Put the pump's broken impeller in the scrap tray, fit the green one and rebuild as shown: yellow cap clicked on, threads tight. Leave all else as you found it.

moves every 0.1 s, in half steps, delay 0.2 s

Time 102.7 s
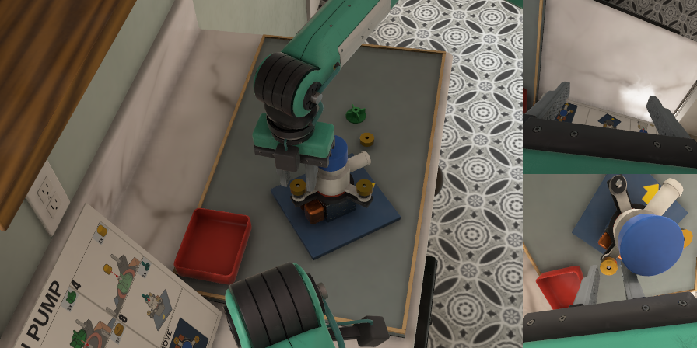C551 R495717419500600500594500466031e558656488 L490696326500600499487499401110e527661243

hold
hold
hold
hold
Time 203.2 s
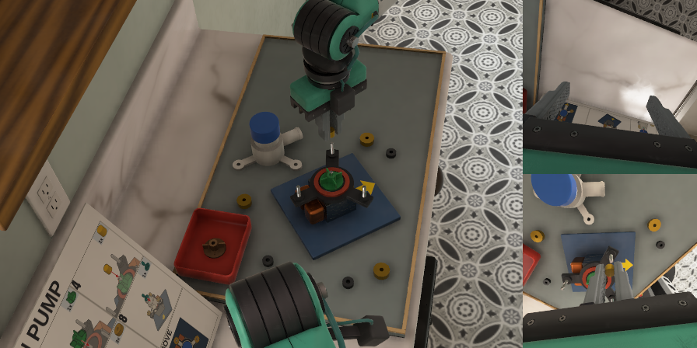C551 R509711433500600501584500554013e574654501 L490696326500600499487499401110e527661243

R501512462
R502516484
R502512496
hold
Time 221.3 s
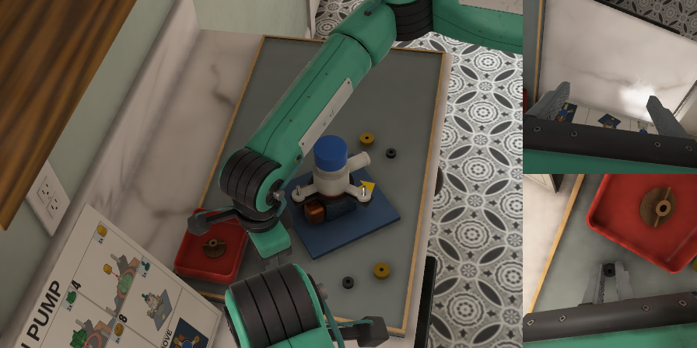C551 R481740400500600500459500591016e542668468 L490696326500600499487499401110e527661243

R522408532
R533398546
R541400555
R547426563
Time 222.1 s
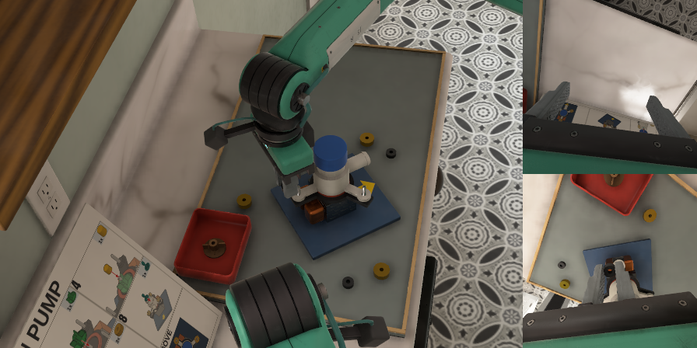C551 R493709417500600500459500591016e557654487 L490696326500600499487499401110e527661243

R504524502500498500500
R502516500
hold
hold
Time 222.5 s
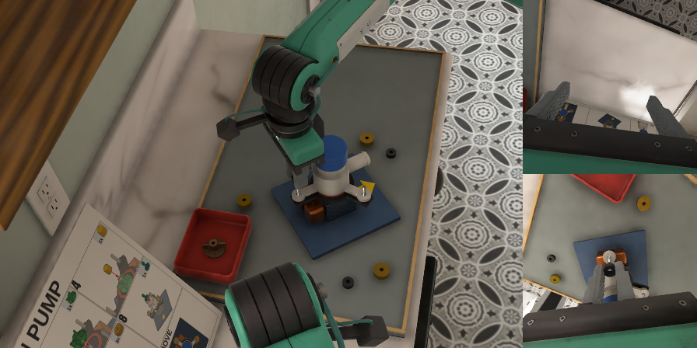C551 R495714419500600500458500591016e558656488 L490696326500600499487499401110e527661243

hold
hold
R502502498
R502506498
R502506500
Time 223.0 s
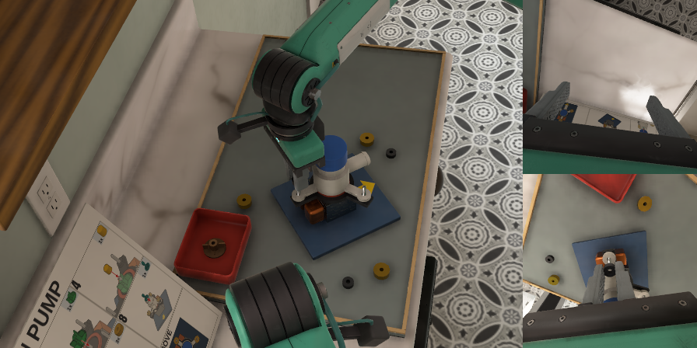C551 R495714420500600500459500591016e558656488 L490696326500600499487499401110e527661243

R502506500
R504504500500498500500
R504504500500494500500
R502504500500490500500
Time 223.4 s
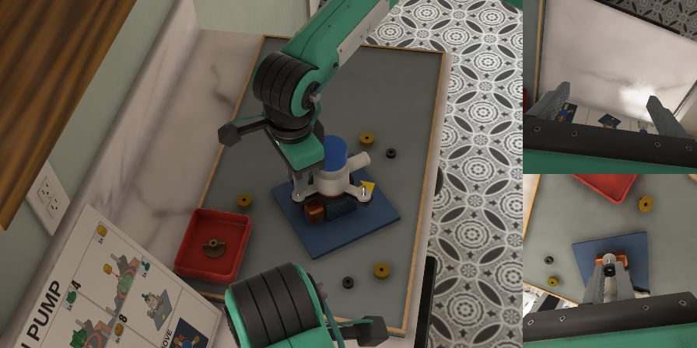C551 R495716419500600500458500591016e558657488 L490696326500600499487499401110e527661243

R502504500500490500500
R502504500500492500500
R502504500500492502500
R502506500
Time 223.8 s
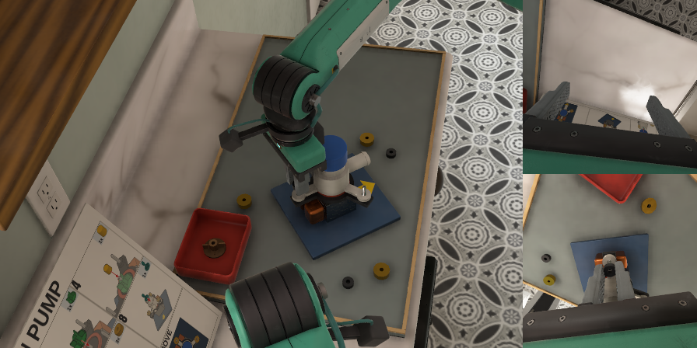C551 R495717420500600500453500588016e558658488 L490696326500600499487499401110e527661243

R502508500500498500500
R502510500
R502510498
R502510500
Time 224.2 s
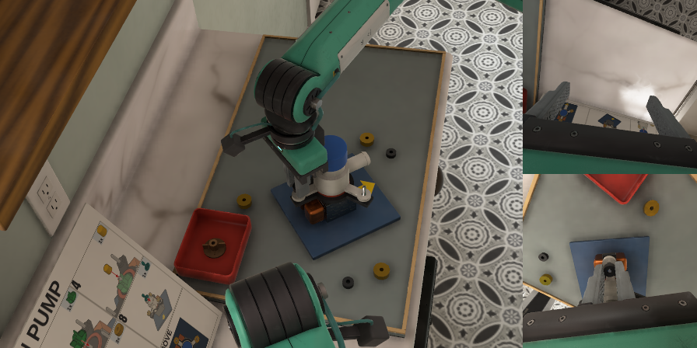C551 R495719420500600500450500587016e558659488 L490696326500600499487499401110e527661243

R504508500500500500510
R504504500
hold
hold
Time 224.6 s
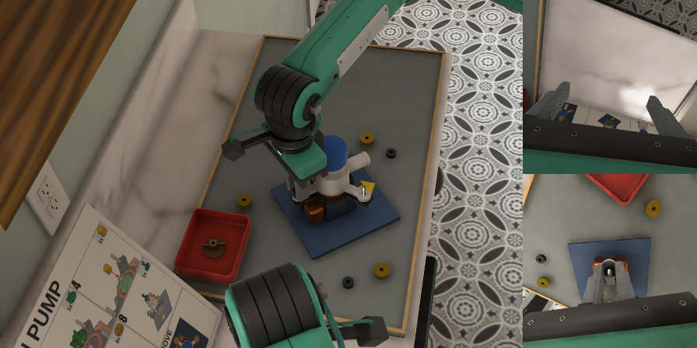C551 R495722419500600500450500587026e558660488 L490696326500600499487499401110e527661243

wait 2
R502478500
R502458500
R502444500500498500500
R500442494500496500500
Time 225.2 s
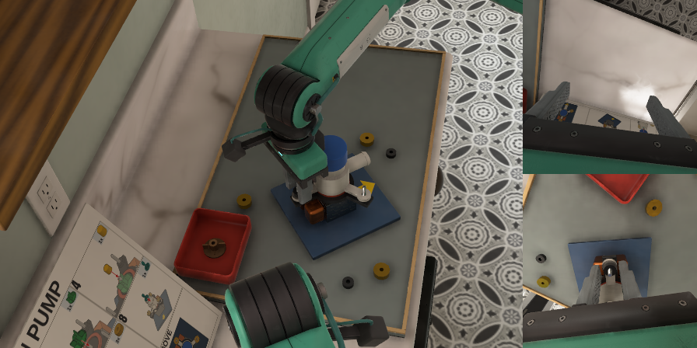C551 R495719420500600500450500587026e558658488 L490696326500600499487499401110e527661243

R496460474
R495488452500496500500
R515512434500496500500
R539528423500496500500e471508466
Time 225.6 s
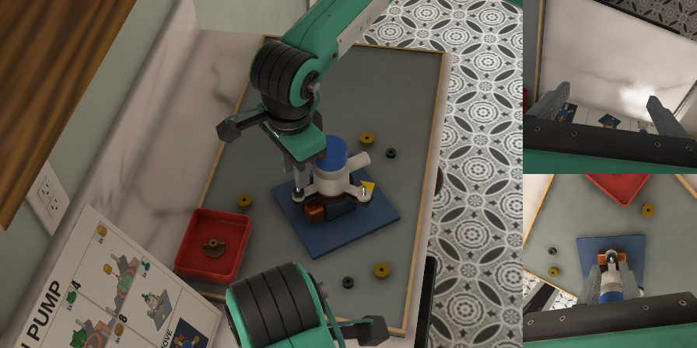C551 R494710414500600500448500585026e555655485 L490696326500600499487499401110e527661243

R557546423500494500500e474516468
R563562425500494502500e476526470
R561564433500494500500
R551554443500496500500
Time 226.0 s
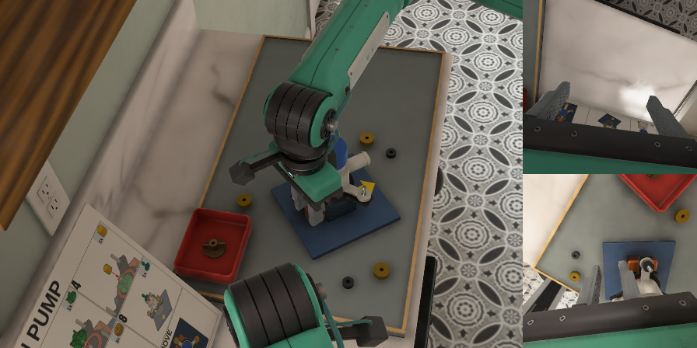C551 R502718400500600500445500583026e549658478 L490696326500600499487499401110e527661243

R535536459498496500500
R524522476
R512510492
hold
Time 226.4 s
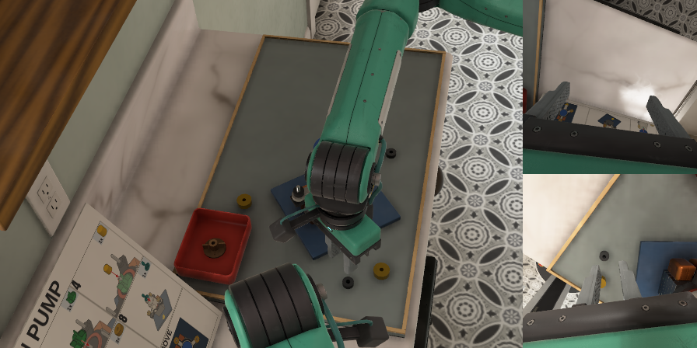C551 R511728388500600500442500581026e546663473 L490696326500600499487500401110e527661243

R502498500
R502498500
R502500500
R502516502
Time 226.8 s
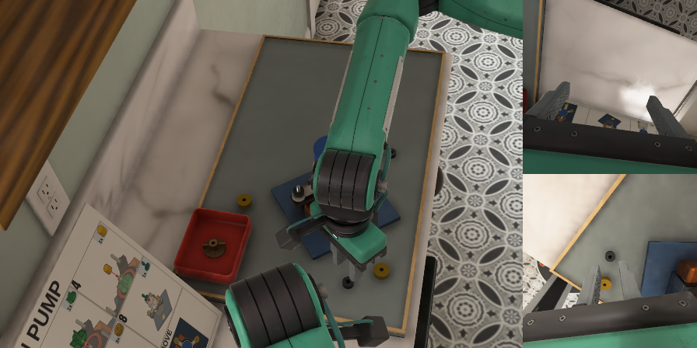C551 R512729387500600500442500581026e546663473 L490696326500600499487499401110e527661243

R502532502
R502540500
R502540500
R504532500
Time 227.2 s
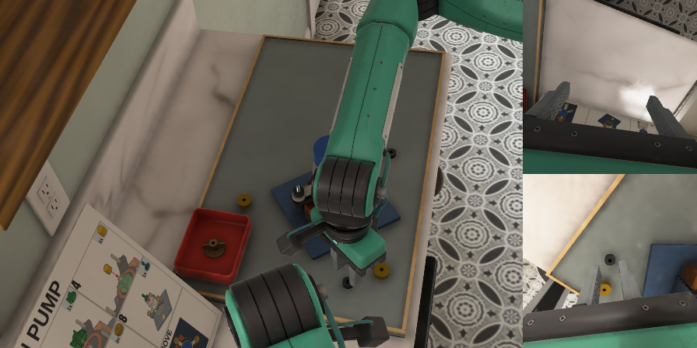C551 R511736388500600500442500581026e545666473 L490696326500600499487499401110e527661243

R502520500
R502510500
R502504500500500500474
hold
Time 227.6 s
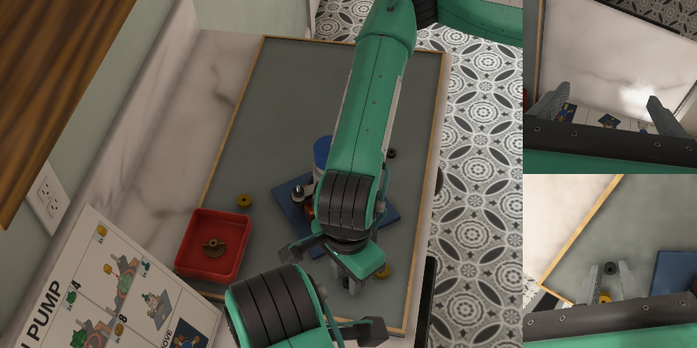C551 R512741387500600500442500581024e545669473 L490696326500600499487499401110e527661243

hold
hold
R504478504
R506456508
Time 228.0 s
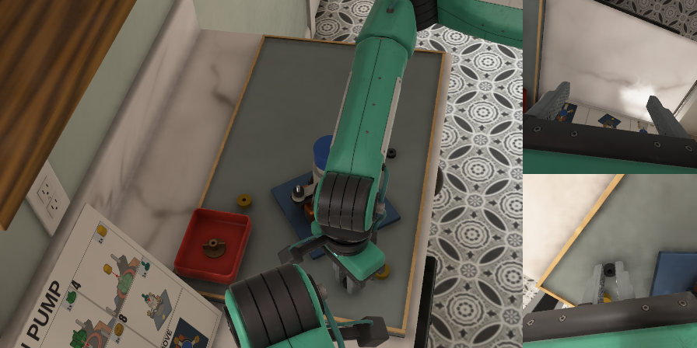C551 R512740387500600500442500581016e545669472 L490696326500600499487499401110e527661243

R512432526500498500500
R523416546500496500500e529452542 Le498500504
R529410560500494500500e541448555
R531414564500494500500
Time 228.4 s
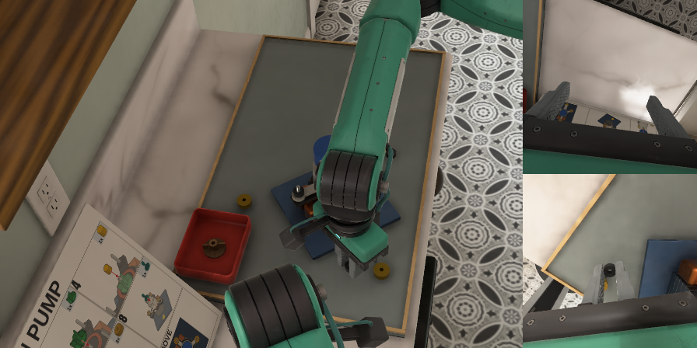C551 R514728393500600500441500581016e549662478 L490696326500600500487500401110e527661243

R525426564502494500500
R517444562502496498500
R511462564500496498500
R509478566500496500500
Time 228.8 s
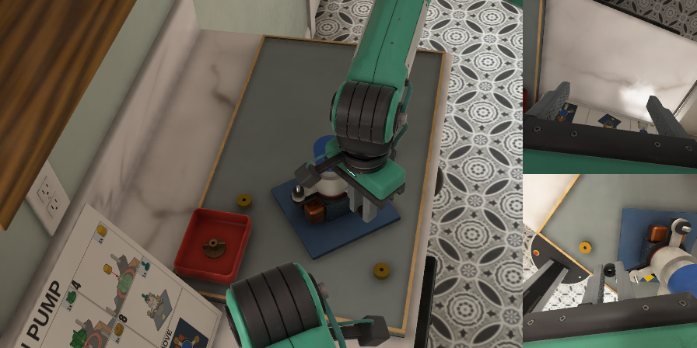C551 R519712406500600500438500578016e560654490 L490696326500600499487499401110e527660243

R507498550500496500500
R504516526
R502524508
R502522502502498500500
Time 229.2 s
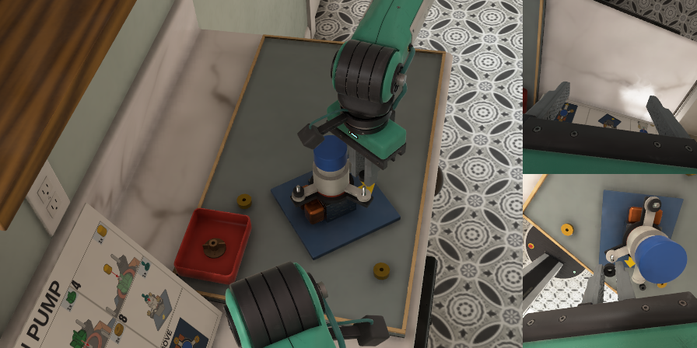C551 R521711417500600500435500576016e568655497 L491696326500600499487499401110e527660243

R502512500
hold
hold
hold
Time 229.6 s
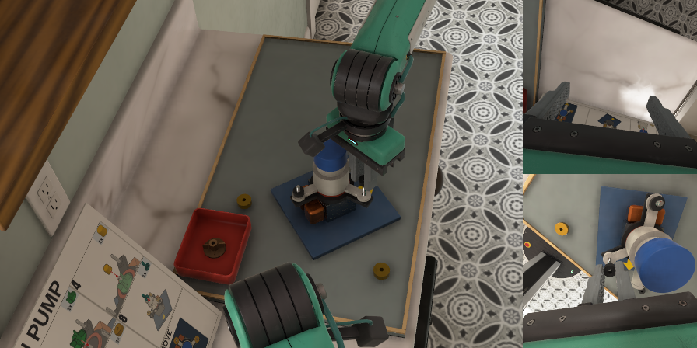C551 R521714417500600501435500576016e568657497 L490696326500600499487499401110e527660243

R502500500
R502502500
R502506498
R502506498
R502506500
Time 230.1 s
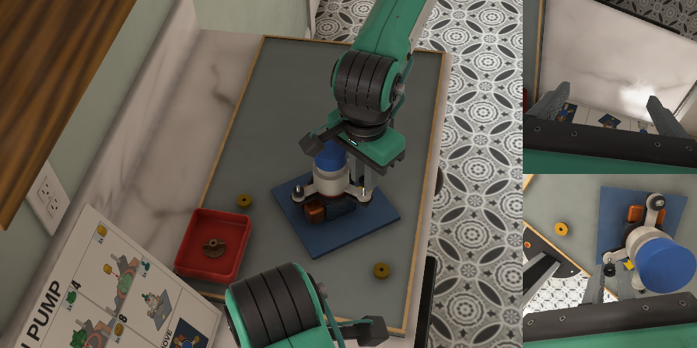C551 R521715417500600500435500576016e568657497 L490696326500600499487499401110e527660243

R502504500500496500500
R502504500500494500500
R502504500500492500500
R502504500500490500500e500500502
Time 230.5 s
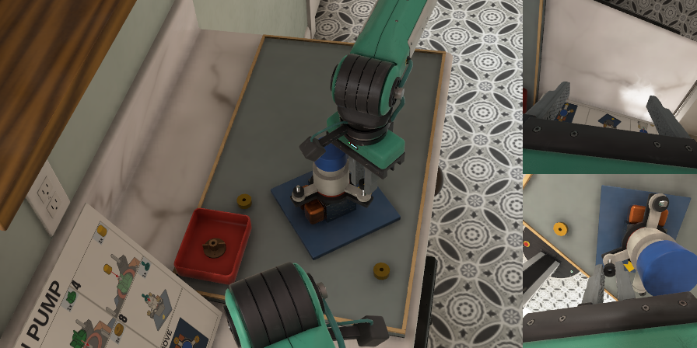C551 R521717417500600500433500574016e567658497 L490696326500600499487499401110e527660243

R502504500500490502500e500494500
R502504500500492502500
R502506498
R502508498
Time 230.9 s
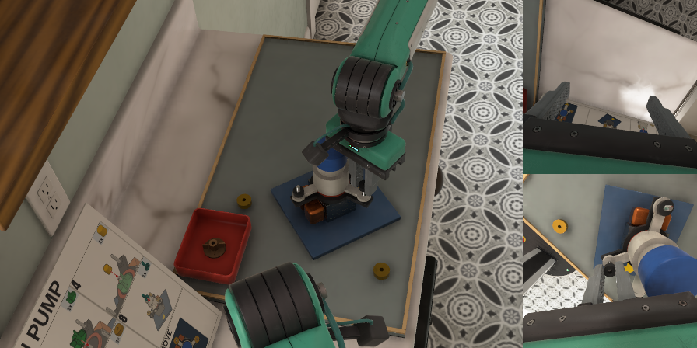C551 R521718417499600501428499569016e568657497 L490696326500600499487499401110e527660243

R502510500
R502510500
R504510500
R504508500500500500510
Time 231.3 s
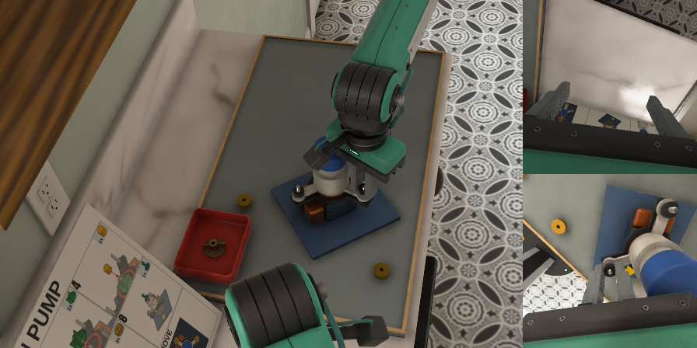C551 R521720417500600500428499569016e567658497 L490696326500600499487499401110e527660243

R502504500
hold
hold
hold
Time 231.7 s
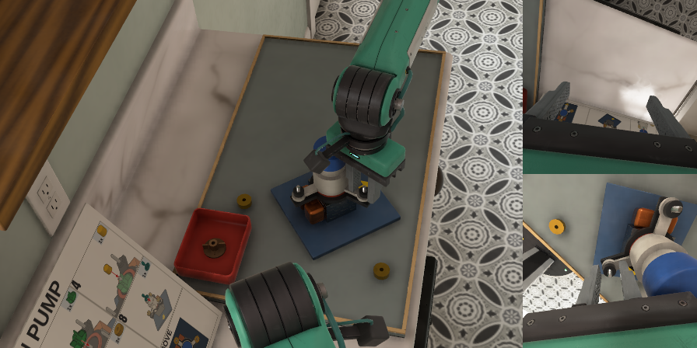C551 R521722417500600500428500569026e567659497 L490696326500600499487499401110e527660243

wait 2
R502480500
R502462500
R502446500500504500500
R506442500500508500500
R518458504500510500500
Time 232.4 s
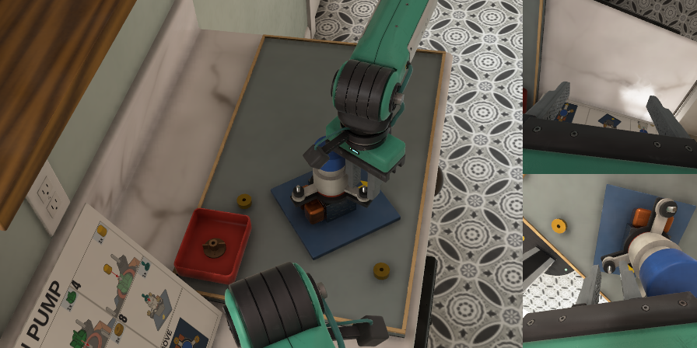C551 R521716417500600500428500569026e568656497 L490696326500600499487499401110e527660243

R534478511500510500500
R544494531500510500500
R547504551500514500500
R539512577500516500500
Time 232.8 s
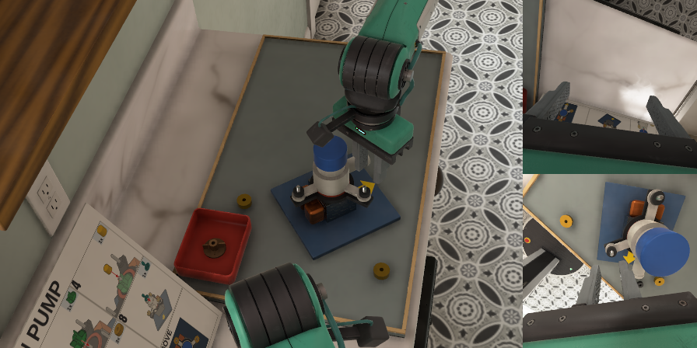C551 R525709419500600500433500575026e573654501 L490696326500600499487499401110e527660243

R529520598500518500500e591512551
R521542598500520498500
R519562584500520500500
R515568566500516500500
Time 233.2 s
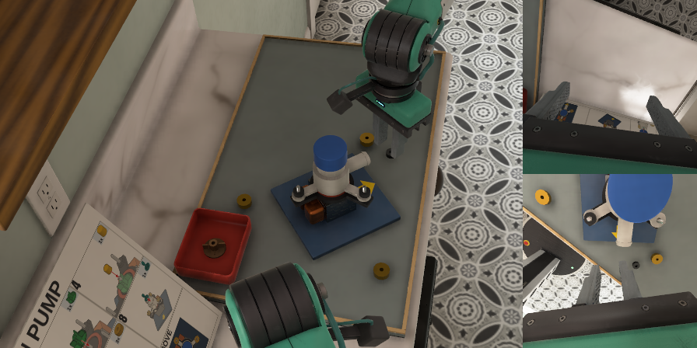C551 R533713436499600500443500582026e592658511 L490696326500600499487499401110e527660243

R513558550500514500500
R510540532502510500500
R506524520502506500500
R502510508
